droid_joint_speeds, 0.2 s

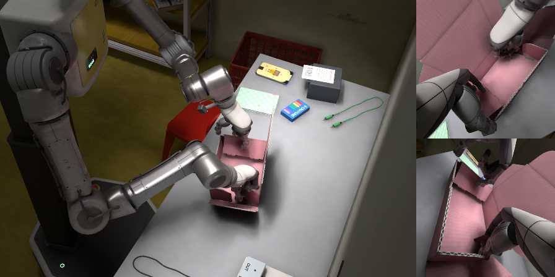R joints 15 24 -30 107 30 -61 -22, 601 -141 874, 26 -7 -96, 53 84 9, 0, tips 18 42 121, 20 56 122, 7 50 65, -11 46 60. L joints 30 16 -51 111 14 -100 47, 523 24 925, -19 12 -97, -94 26 22, 48, tips 11 -6 134, 16 -94 135, 7 -47 80, -11 -44 72. Torso joints 850. Base. Camera 620 -1074 2152, -10 66 -74, 98 19 3

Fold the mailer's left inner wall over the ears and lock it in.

[0.00, 0.00, 0.00, 0.00, 0.00, 0.00, 0.00, 1.00, 0.000, 0.000, 0.000, 0.000, 0.000, 0.000, 0.000, 0.000, 0.000, 0.000, 0.000, 0.000, 0.10, 0.23, -0.03, 0.04, 0.39, 0.28, -0.46, 0.63, 0.002, -0.015, -0.020, 0.000, 0.011, -0.014, 0.000, 0.000, 0.000, 0.000, 0.000, 0.000, 0.001, 0.000, 0.000, 0.00]
